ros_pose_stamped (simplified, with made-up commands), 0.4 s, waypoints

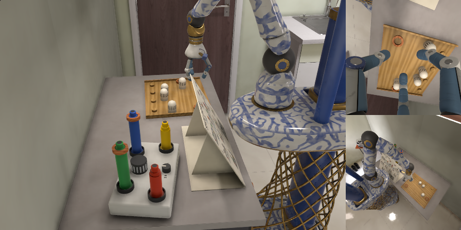R 330 -238 989, 0 0 -100, 97 -23 0, 57, tips 0 -36 147, 32 18 147, -31 18 146. Base. Camera 494 1039 1552, -4 -86 -51, -100 6 -3
pose: {position: {x: 0.3296, y: -0.2384, z: 0.9894}, orientation: {x: -0.783, y: -0.622, z: -0.002, w: 0.001}}
gripper: {position: 0.0567}
thumb: {thumb_x: 0.0000, thumb_y: -0.0363, thumb_z: 0.1466}
index: {index_x: 0.0317, index_y: 0.0183, index_z: 0.1466}
middle: {middle_x: -0.0313, middle_y: 0.0182, middle_z: 0.1465}
base: {forward: 0.0000, left: 0.0000, turn_left: 0.000}

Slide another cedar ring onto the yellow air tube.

pose: {position: {x: 0.3114, y: -0.2549, z: 0.8542}, orientation: {x: -0.819, y: -0.573, z: -0.004, w: -0.001}}
gripper: {position: 0.0571}
index: {index_x: 0.0325, index_y: 0.0185, index_z: 0.1465}
middle: {middle_x: -0.0321, middle_y: 0.0190, middle_z: 0.1464}
base: {forward: 0.0001, left: -0.0002, turn_left: 0.000}
